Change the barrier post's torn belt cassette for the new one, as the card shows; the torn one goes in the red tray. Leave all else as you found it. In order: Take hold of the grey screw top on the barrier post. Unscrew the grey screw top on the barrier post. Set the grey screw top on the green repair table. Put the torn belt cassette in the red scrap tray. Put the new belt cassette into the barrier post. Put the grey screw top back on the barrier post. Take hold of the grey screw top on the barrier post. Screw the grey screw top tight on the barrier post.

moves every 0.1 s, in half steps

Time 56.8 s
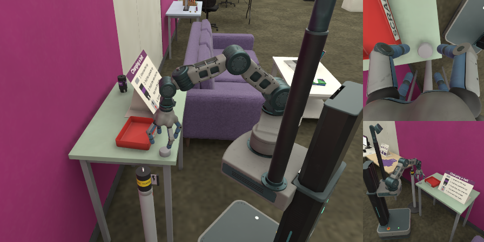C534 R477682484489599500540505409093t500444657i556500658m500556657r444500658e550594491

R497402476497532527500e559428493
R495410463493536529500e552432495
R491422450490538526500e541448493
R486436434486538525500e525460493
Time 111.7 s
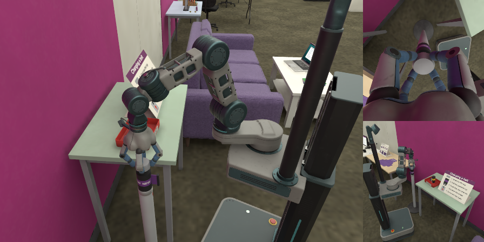C534 R461667424500600500600500505047t500467655i533500656m500534656r466500656e521574454

R500510500
R500512500
R500512500
R502510501
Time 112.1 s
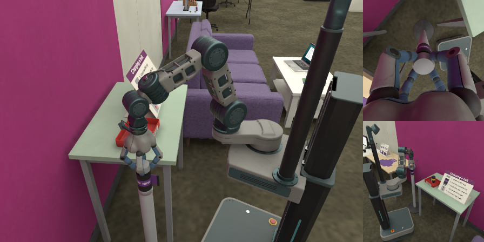C534 R461670424500600500600500505047t500467655i533500656m500534656r466500656e520574454

R502510501
R502510501
R502510501
hold
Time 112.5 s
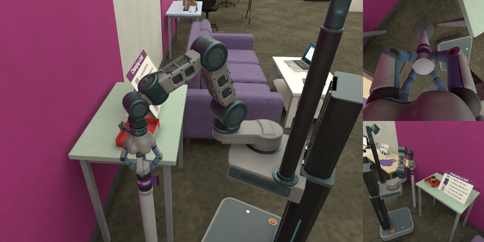C534 R461671424500600500600500505047t500467655i533500656m500533656r466500656e519574454

R500500500
R502500501
hold
hold
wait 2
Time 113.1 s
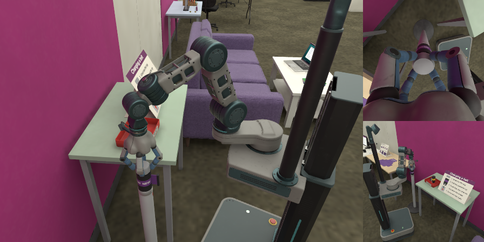C534 R461671424500600500600500505047t500467655i533500656m500533656r466500656e519574454

R503500503499548502500
R503500503499596502500i459499475m499459475r542499475
R503500503500616500500
R503500503500618500500
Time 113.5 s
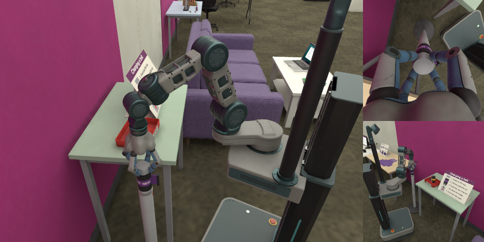C534 R461671424500600500588500452047t500467655i533500656m500533656r466500656e520574453

R502500501500618500500
R502500501500618500500t500525489i459499476m499458475r542499475
R502500501500616500500i459499476m499458475r542499475
R502500501500616500500i459499476m499458475r542499475
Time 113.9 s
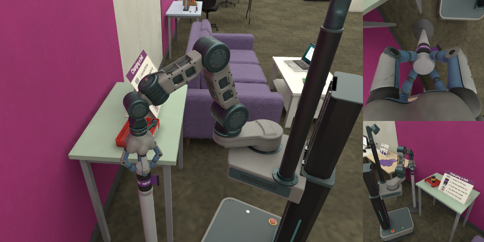C534 R461671424500600500521500402047t500467656i533500656m500533656r466500656e521573450

R500500503501618498500i459499475m499458474r542499474
R500500503501618498500i459499475m499458474r542499474
R500500503500618500500i459499475m499458474r542499474e507498477
R502500504502618501500i459499475m499458474r542499475
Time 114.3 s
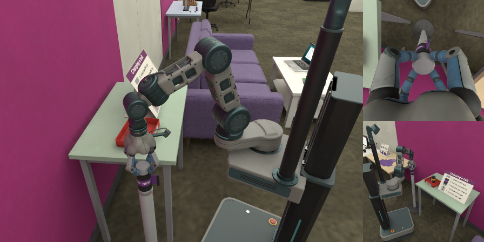C534 R461671424500600500440500420047t500467656i533500656m500533656r467500656e522573446

R502500504501618498500i458499475m499458474r542499475
R502500504501616498500i459498475m499458474r542498475
R502500504500616500500i458498475m499458474r542498475
R502500504500618500500i458498475m499458474r542498475
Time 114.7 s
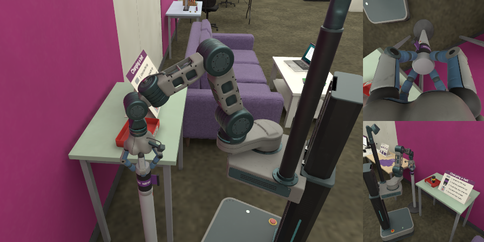C534 R461671424500600500400500493047t500467656i533500656m500533656r467500656e523573442

R502500504500618500500i458498475m499458474r542498475
R502500504501618498500i458498475m499458474r542498475
R502500504500618500500i458498475m499458474r542498475
R502500504500616500500i458498475m499458474r542498475
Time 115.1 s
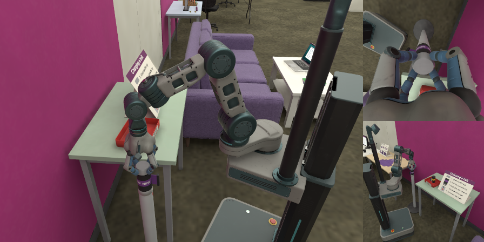C534 R461671424500600500430500572047t500467656i533500656m500533656r467500656e524574439

R502500504498616499500i458498475m499458474r542498475
R502500504498618499500i458498475m499458474r542498475
R502500504500618500500i458498475m499458474r542498474
R503500503500618500500t500520492i467498483m499467483r533498483
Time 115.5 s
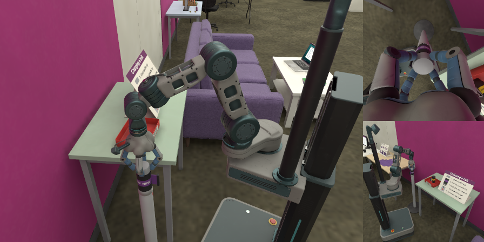C534 R461671424500600500509500600047t500467656i533500656m500533656r467500656e525574437

R503500503500616500500t500507498i488499496m500488496r512499496
R503500503500608500500t500499500i501500500m500501500r499500500
R503500503500570500500t500497500i503500500m500503500r497500500
Rt500496500i504500500m500505500r496500500
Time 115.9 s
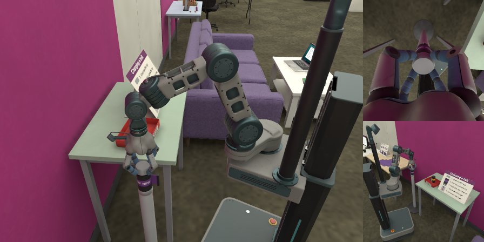C534 R461671424500600500572500569052t500464656i535500657m500535656r464500656e526574435

Rt500492500i509500500m500508500r492500500
R500500503500500500500t500491501i509500501m500507501r493500501
Rt500494501i506500501m500505501
R500500500500478500500t500499501
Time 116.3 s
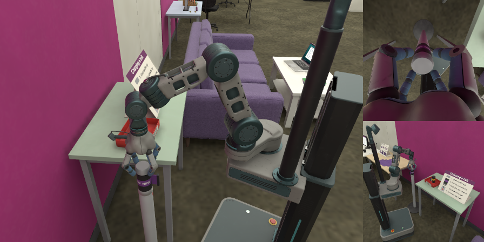C534 R461671425500600500573500568069t500455657i544500657m500543657r457500657e526574435

R498500499500432500500
R498500499500396500500r499500500
R500500500500384500500m500501500e498500506
R500500500500382500500
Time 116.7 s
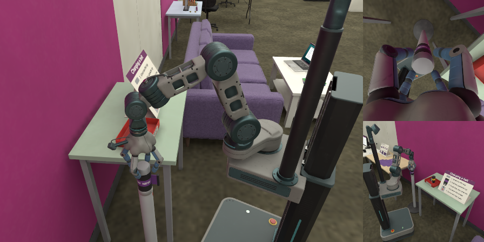C534 R461671425500600500517500599069t500456657i544500658m500544657r456500657e525574436

R500500500500382500500
R499500502500382500500
R500500500500382500500
R501498498500382500500
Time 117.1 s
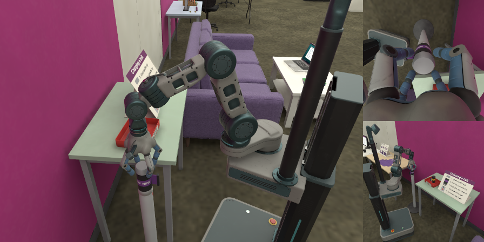C534 R461671424500600500435500576069t500456657i544500658m500544657r456500657e524574439

R500498500500382500500
R499500502501382498500
R500502500501382498500
R500500500500384500500
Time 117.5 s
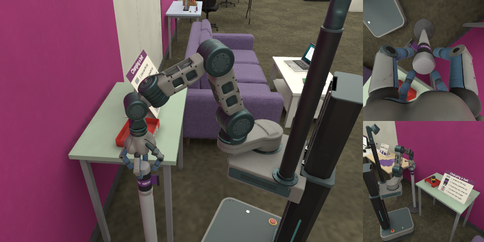C534 R461671424500600501400500499069t500456657i544500658m500544657r456500657e523573442

R502500501498384499500
R502500501500382500500
R500500500500382500500
R500498500500382500500
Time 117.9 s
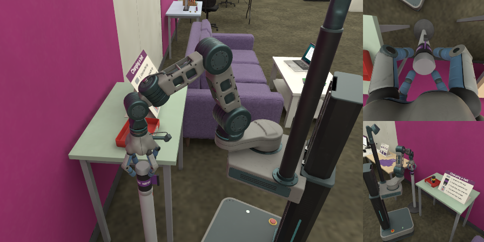C534 R461671424500600500437500423069t500456657i544500658m500544657r456500657e522573446

R500500500500382500500e495500509
R500500500500382500500
R500500500500382500500
R500500503500384500500
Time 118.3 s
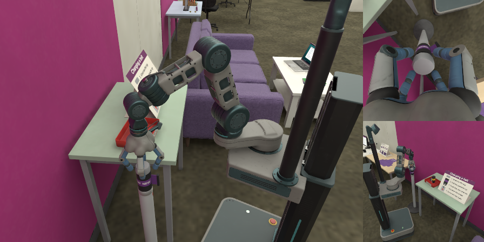C534 R461671424500600500519500402069t500456657i544500658m500544657r456500657e521573449

R500500503500384500500
R501498498500382500500t500502500i497500500m500498500r503500500
R500498500500382500500t500506499i491500498m500492499r509500499
R499500502500382500500t500509500i491500500m500491500r509500500
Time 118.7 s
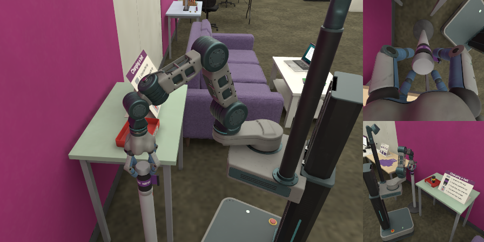C534 R461671424500600500587500451065t500458657i541500657m500542657r459500657e520574453

R500500500499382502500t500506499i492500498m500492498r508500498
R500500500499404502500t500515495i478500492m500478492r522500492
R502500501500450500500t500523489i465500482m500465482r536500482
Rt500525488i462500479m500462480r540500478
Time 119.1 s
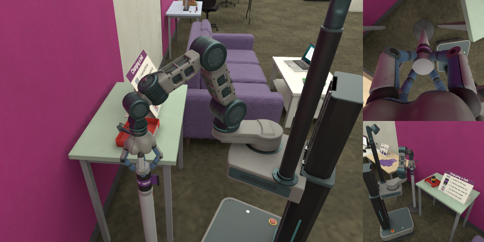C534 R461671424500600500599500515048t500466656i533500656m500534655r465500656e519575455

Rm500463479
Rt500524488i462500478m500463479r540500477
R502498501500522500500
R502498501500568500500
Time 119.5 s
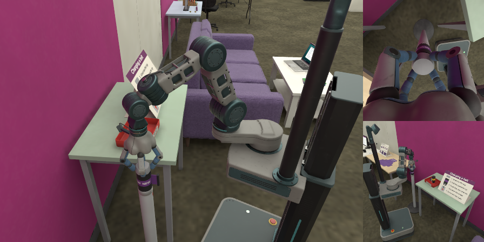C534 R461671424500600499600500510048t500466655i532500655m500533655r466500656e519575455

R502498501502604501500
R502498501502618501500t500525488m500462478e509494481
R500498500500618500500
R500498500500618500500
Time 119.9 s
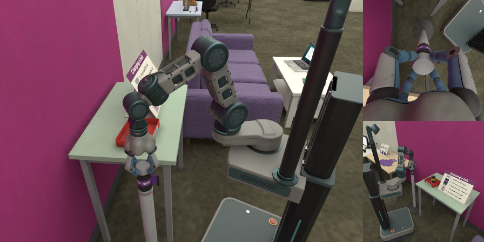C534 R461671424500600500575500434047t500467655i532500655m500533655r466500656e520574452

R499498502502618501500
R500498503502618501500
R500498503500618500500
R500498503500620500500
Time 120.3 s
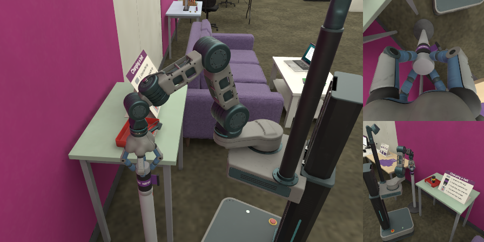C534 R461671424499600500498500400047t500467655i532500655m500533655r466500656e521573449

R500498503501620498500
R500498503501618498500
R500498503501618498500e507502477
R500498503500618500500
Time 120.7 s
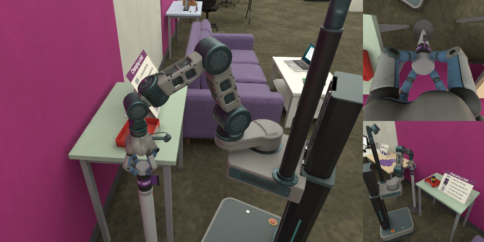C534 R461671424500600500422500438047t500467655i533500655m500533655r466500656e522573445

R500498503500618500500
R502498504501618498500
R502498504501618498500
R502498504500618500500
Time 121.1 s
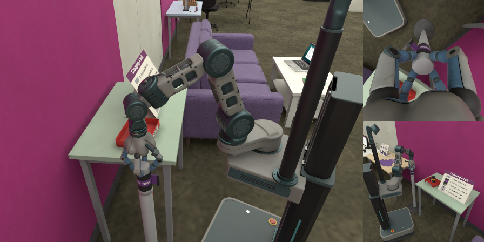C534 R461671424500600500402500520047t500467655i533500655m500533655r466500656e523574441

R502498504500620500500
R502498504498620499500
R502498504498618499500
R502498504500618500500
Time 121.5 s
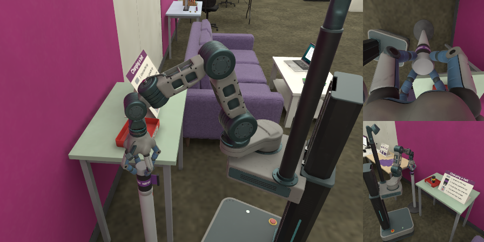C534 R461671424500600500453500588047t500466655i533500655m500533655r466500656e524574438

R503498503500618500500
R503498503500618500500
R503498503500618500500t500514495i477500490m499477490r524500489
R503498503500618500500t500501499i498500499m500498499r502500499
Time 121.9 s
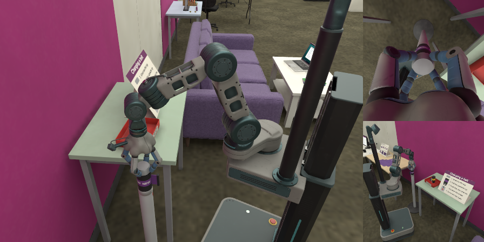C534 R461671424500600500537500593048t500466655i533500656m500533655r466500656e525575436

R503498503500596500500t500498500i502500500m500502500r498500500
R502498501500550500500t500497500i504500500m500504500r496500500
Rt500495500i507500500m500506500r494500500
Rt500493501i508500501m500507501r493500501
